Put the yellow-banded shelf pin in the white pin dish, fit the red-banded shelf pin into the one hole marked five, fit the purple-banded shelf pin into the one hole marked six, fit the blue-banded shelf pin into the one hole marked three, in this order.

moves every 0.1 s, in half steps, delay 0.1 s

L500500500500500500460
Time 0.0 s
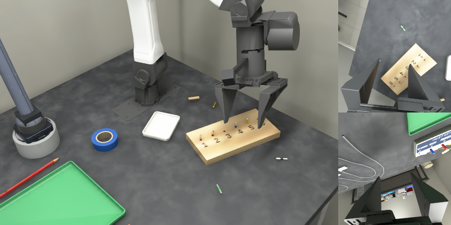C539 R417629304543581460580486558075 L533633399506591459418528550075

L508500502502504495460
L522498506504510486460
L531496515506524474477
L538496527511542462500
L544492538517558447500
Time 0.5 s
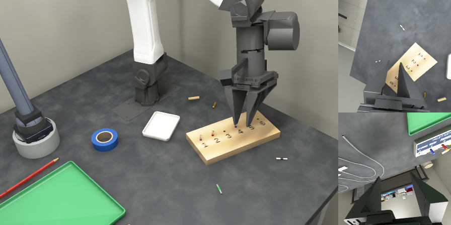C539 R417629304543581460580486558075 L534633400507591460421529553026

L547486545522572436500
L547486552526584431500
L544488556531590428500
L536494558534596429500
L525502557538600431500
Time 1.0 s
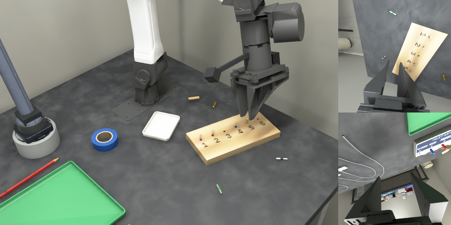C539 R417629304543581460580486558075 L538633407519592465459539582026

L518510558541600434500
L519518560544600435500
L516532562547596440500
L512542559549592443500
L516548553545582450500
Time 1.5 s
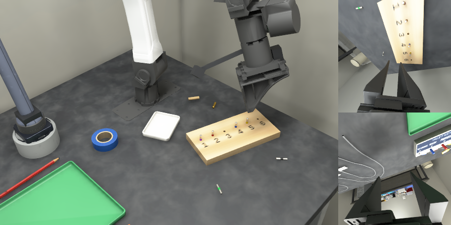C539 R417629304543581460580486558075 L539636416531591472513526596026

L519550542538570454500
L519552531531554465500
L520552519
L519542510514522483500
hold
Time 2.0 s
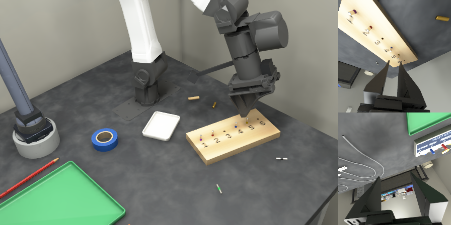C539 R417629304543581460580486558075 L540645421537590477543506590026

L515512498
L512502498502504495500
L508500498501502497500
L504500500
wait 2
L508512510502496499500
L510522518502492499500
L510528518
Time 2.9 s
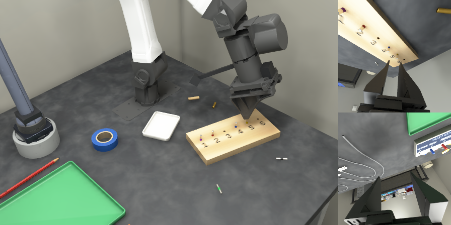C539 R417629304543581460580486558075 L541645421539589476545504589026

L508534514503496501500
L504540511503498501500
L503542505
L503540505
L505534504
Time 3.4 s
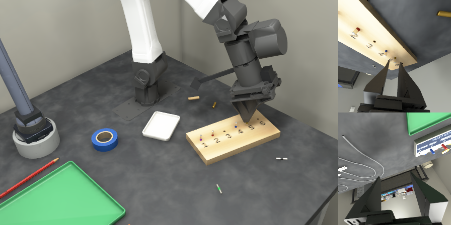C539 R417629304543581460580486558075 L542650423539589477543504590026

L505520502
L508506498499500498500
L508500498
hold
hold
L506500499499500498474
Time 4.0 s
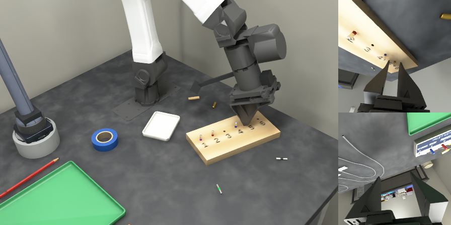C539 R417629304543581460580486558075 L542651423539589477543504590026

hold
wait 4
L506488499
L506478499
L504468500
L502458499
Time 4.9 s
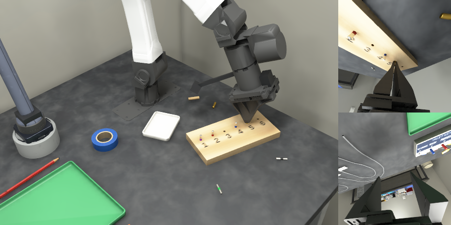C539 R417629304543581460580486558075 L542651423539589477543504590003

L488444491
L464436481499500503500
L422450474500498512500
L381472470500498525500
L347490470500496537500
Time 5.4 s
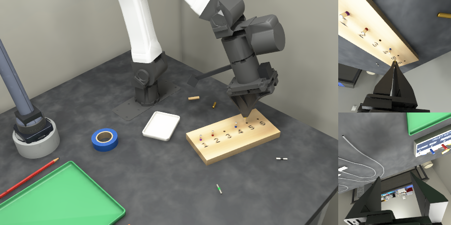C539 R417629304543581460580486558075 L538644420538589475545505589003

L324498476501494543500
L315504492503490546500
L309508509506488549500
L314508532511486549500
L324508549513484548500
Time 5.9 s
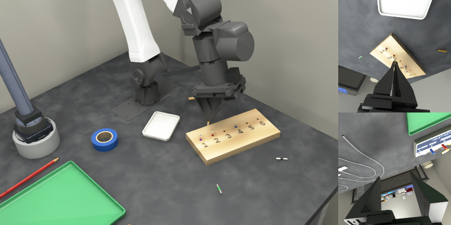C539 R417629304543581460580486558075 L511643414520594474544515589003

L340512561518484545500
L357518568518484540500
L385528557516486532500
L416538542509488525500
L443544529508490518500
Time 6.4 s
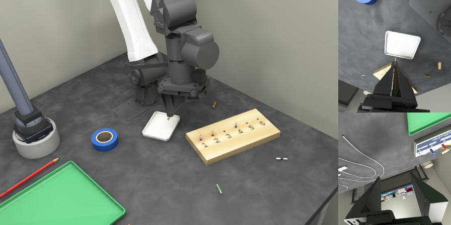C539 R417629304543581460580486558075 L490645422504598481537516591003

L465544519507492512500
L483530511
L495516503501496502500
L501506497
hold
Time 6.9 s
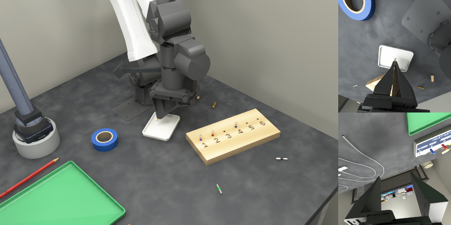C539 R417629304543581460580486558075 L486650425500599485533514593003

hold
L501514497500498500500
L502524495502498499500
L501532493
L500536491
L501532493
L504524491
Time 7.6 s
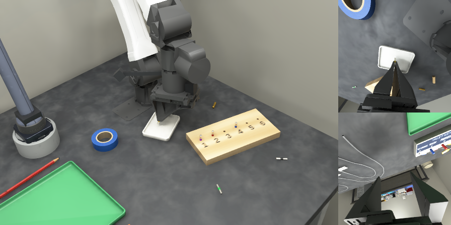C539 R417629304543581460580486558075 L486652425500599486533513593003

L504512491
L506506490496500497500
L506504490
hold
hold
L504504491496500497519
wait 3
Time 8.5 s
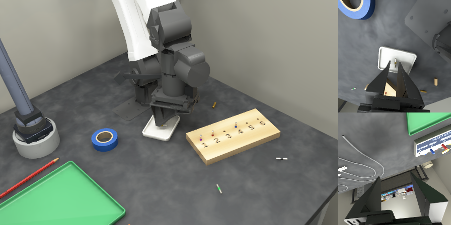C539 R417629304543581460580486558075 L486653424500599485533514593022

L501502497
L501496497
L500484500
L497470504500500500500
L502458504502504499500
L511448496502508495500
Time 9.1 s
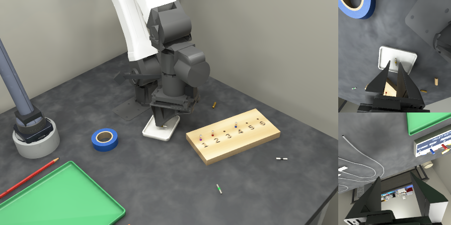C539 R417629304543581460580486558075 L486652424500599485533514593022

L539448476495518487500
L575456450487526473500
L607468434481536462500
L635478426480544452500
L655482426478548444500
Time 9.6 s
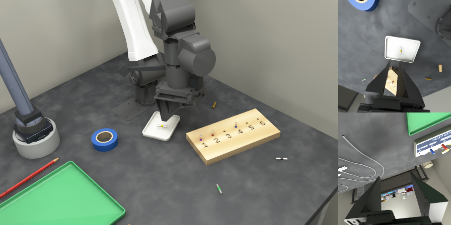C539 R417629304543581460580486558075 L494646418507598480544515589022

L661484436481548440500
L649490455485546444500
L623504475490542453500
L593514487494536464500
L569520492
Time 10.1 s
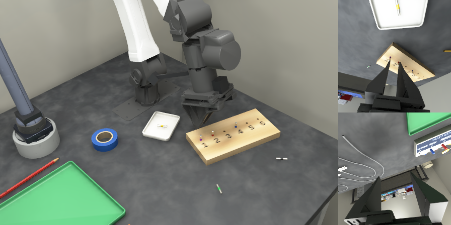C539 R417629304543581460580486558075 L514645412524592470564508577022

L543524495498520483500
hold
L511516499
L507502496
L504496495498502496500
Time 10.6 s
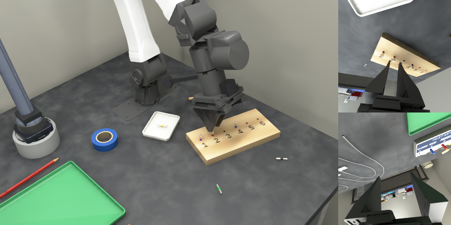C539 R417629304543581460580486558075 L519647412528590467570504571022

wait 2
L499508494498502501500
L496520493497502504500
L496528493496504505500
L496534493
L493536495
L495530496
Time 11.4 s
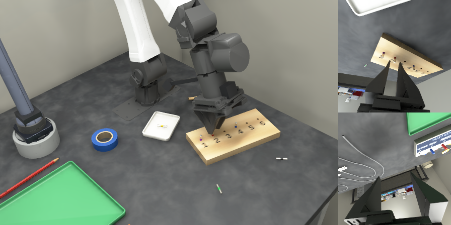C539 R417629304543581460580486558075 L519649411527590466570505571022

L500514496497502499500
L504502495
L504498495499500498500
hold
hold
L502498499499500498478
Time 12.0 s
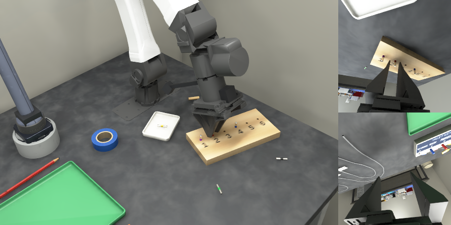C539 R417629304543581460580486558075 L519651411527590466571506571022

hold
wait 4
L502488499
L502480499
L502468499
L505458502499498498500
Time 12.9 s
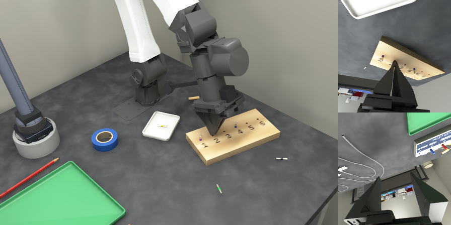C539 R417629304543581460580486558075 L519651411527590466571505571003

L519446506500494500500
L538442511500486500500
L575446520498472496500
L609458529496462493500
L623474542497454495500
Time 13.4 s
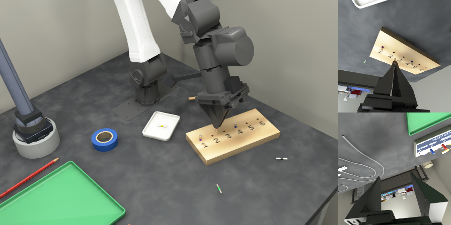C539 R417629304543581460580486558075 L524643412531589467566505575003

L622492551498454496500
L595516553498460501500
L568536545498470501500
L543542529498480501500
L526542513
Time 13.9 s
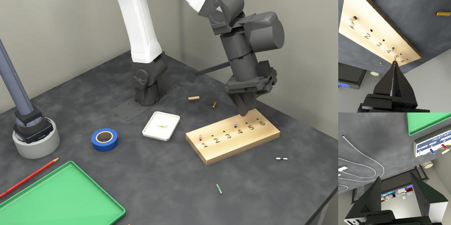C539 R417629304543581460580486558075 L540644421537590475546505589003

L514536504
hold
L504512500
L504500500499498498500
L503498501499498498500
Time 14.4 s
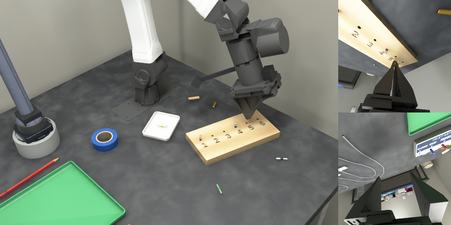C539 R417629304543581460580486558075 L542648422538589476544505590003

L503498501
hold
hold
L495500507503498501500
L491502512505496504500
L493500508504498503500
L497498504500498500500
L499496503
L501496502
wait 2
L499504503501498502500
L498510501502498504500
L496514502503498505500
L496516502
L496522502
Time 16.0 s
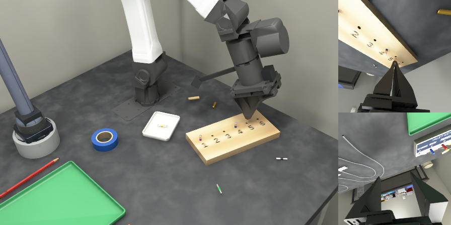C539 R417629304543581460580486558075 L542648422537590477544505590003

L496528502501498502500
L499528503
L499528503
L501526502
L501520502
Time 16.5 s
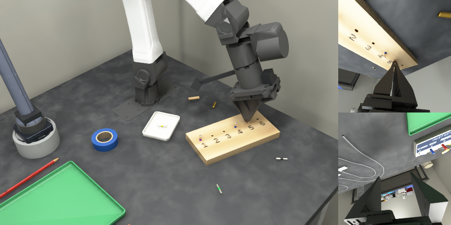C539 R417629304543581460580486558075 L542651422537590477544505590003

hold
hold
L500504500500498500518
L502496499499498498500
L503488501
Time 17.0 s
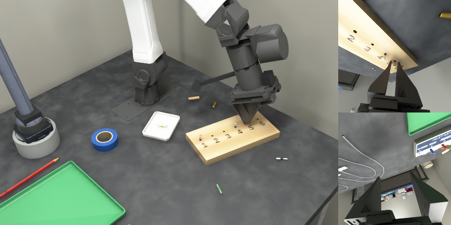C539 R417629304543581460580486558075 L542651422537590477544505590021

L503480501
L503468501
L499456498499500498500
L488446486500506496500
L471442473500516496500
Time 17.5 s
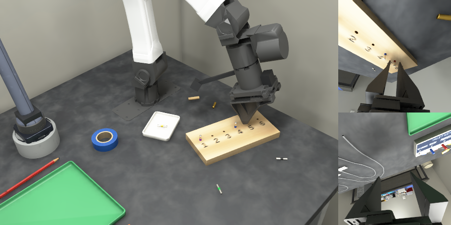C539 R417629304543581460580486558075 L541650422536590477544505590021

L435462461504528498500
L400486450506540503500
L379502450507546505500
L371512457507550505500
L371518473510548506500
